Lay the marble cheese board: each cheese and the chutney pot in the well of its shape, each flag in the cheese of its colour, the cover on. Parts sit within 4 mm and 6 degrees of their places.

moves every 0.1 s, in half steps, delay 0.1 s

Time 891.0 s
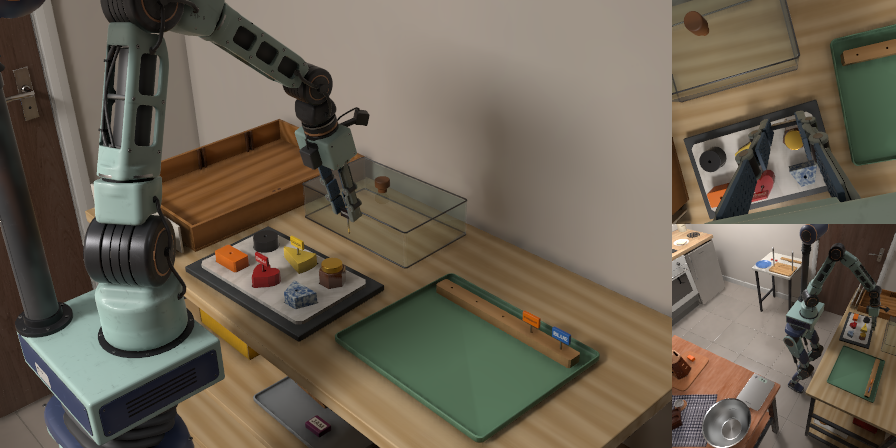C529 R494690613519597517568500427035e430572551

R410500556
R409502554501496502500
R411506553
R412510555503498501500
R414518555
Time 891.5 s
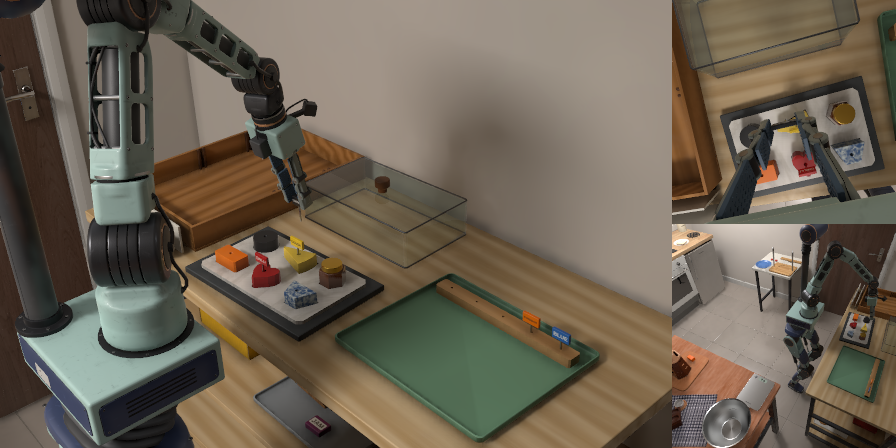C529 R467691629518597519570501428035e420572554

R418526549
R434536540500498500500
R455542528e475520535
R478538515e485516527
R493526505e496510517
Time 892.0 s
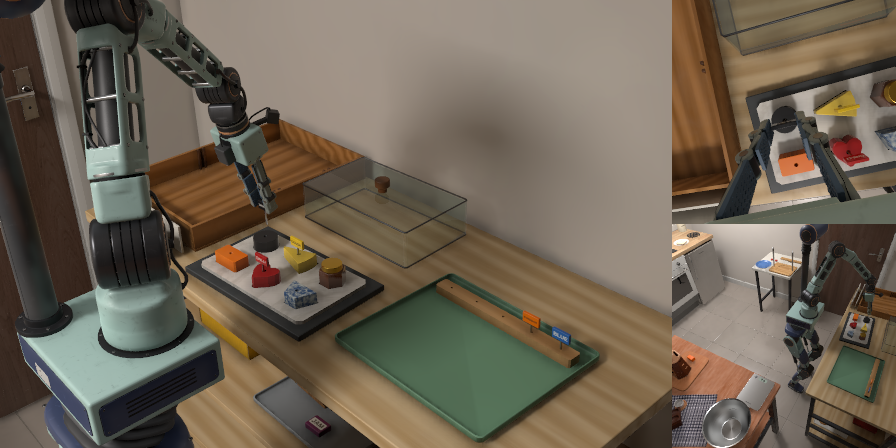C529 R452700639518596519570500429035e413577563

R500514500
hold
hold
hold
R499508498501498502500
R497518497501498504500
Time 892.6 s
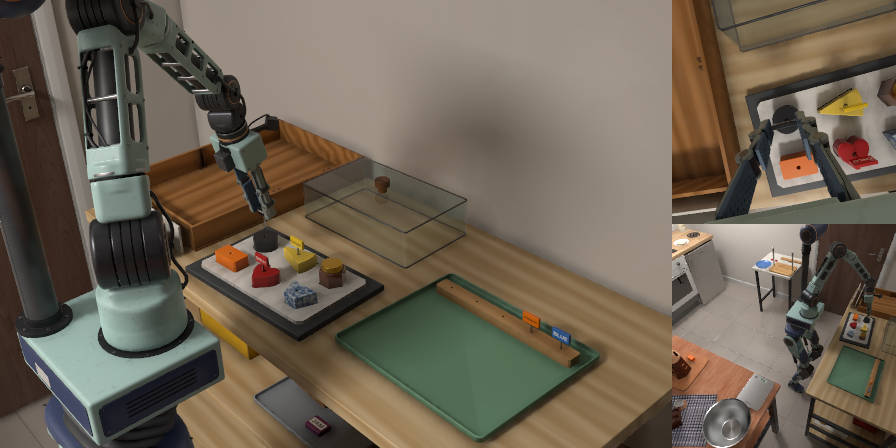C529 R452702639518596519571501429035e413577564

R497524499501500504500
R499526498501500502500
R500522500
R498518501
R498510501
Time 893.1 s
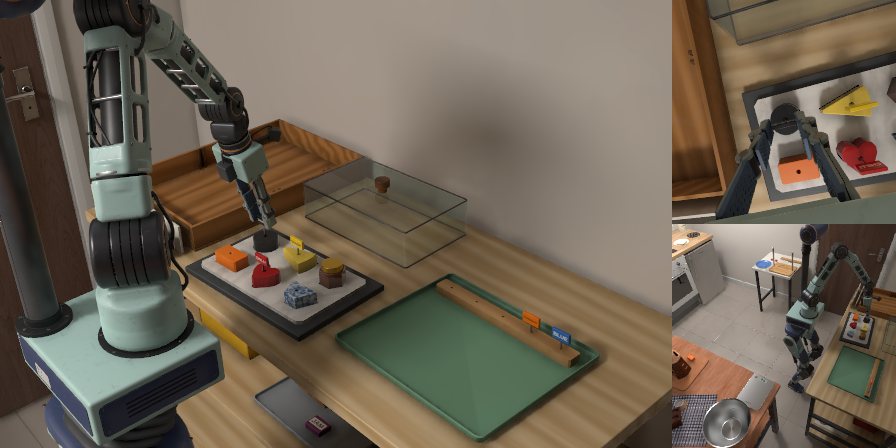C529 R451708638516597520571503430035e415579568

R499504498
R499502496
hold
R497504499
R500504500
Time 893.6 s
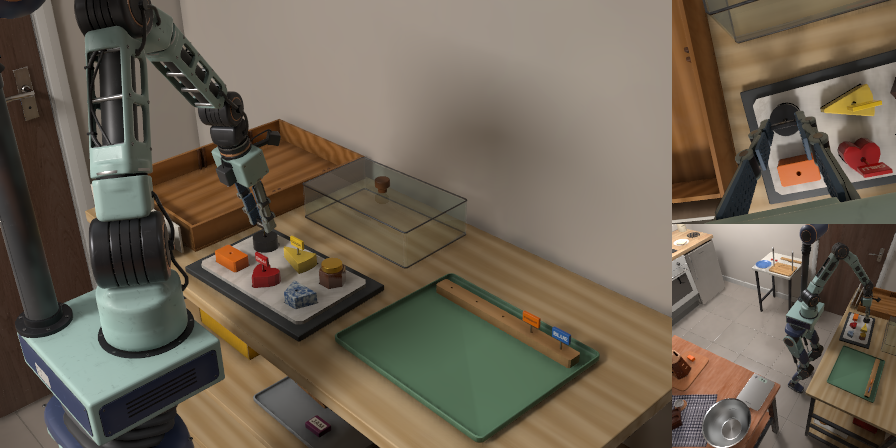C529 R451710638516597520571503430035e415579568

hold
R500502500
hold
hold
R500502500500500500515
hold
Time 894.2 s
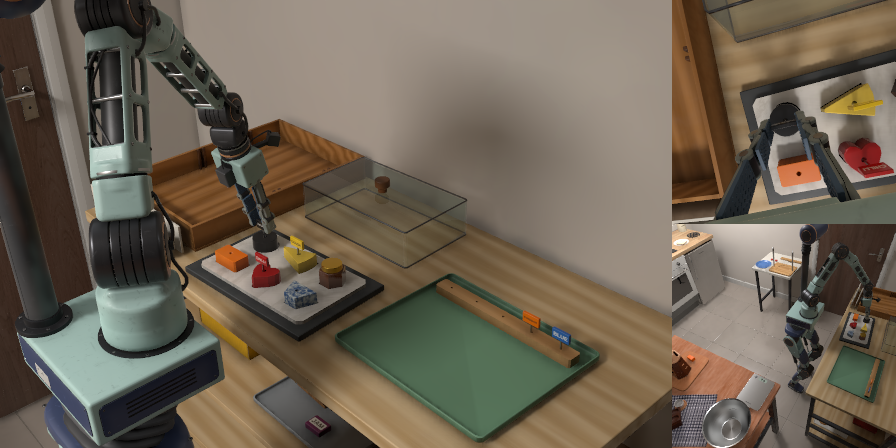C529 R451710638516597520571503430035e415580568

hold
hold
R500490500
R500476500
R507460495
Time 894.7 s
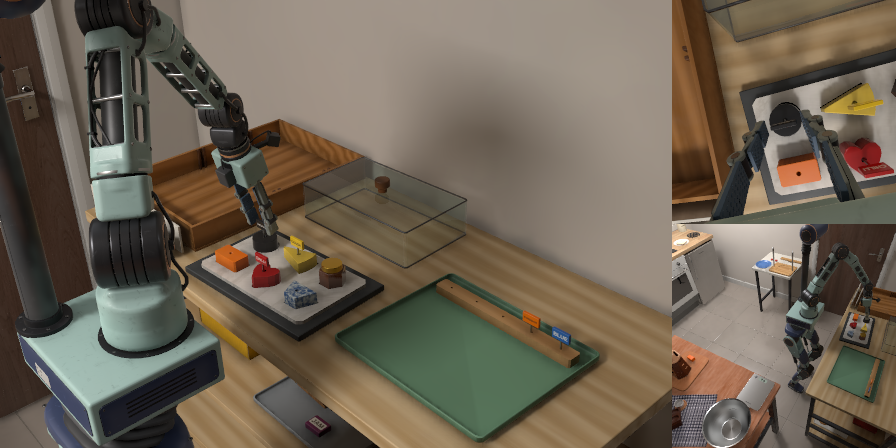C529 R451709638516597520571503430050e415579567

R521448488
R543448473
R567458457
R584474446
R591486441498502501500
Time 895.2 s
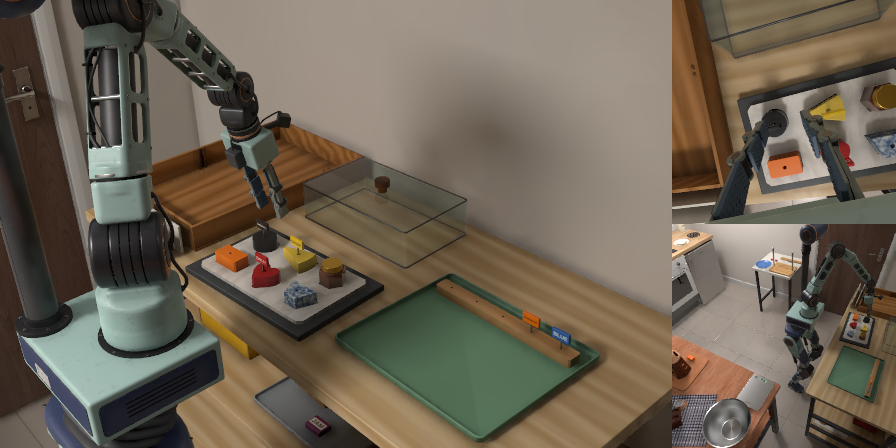C529 R462697631516597521571503430050e421573556

R589492442
R589496442497502499500
R590498440499502498500
R589500442499502498500
R591500441
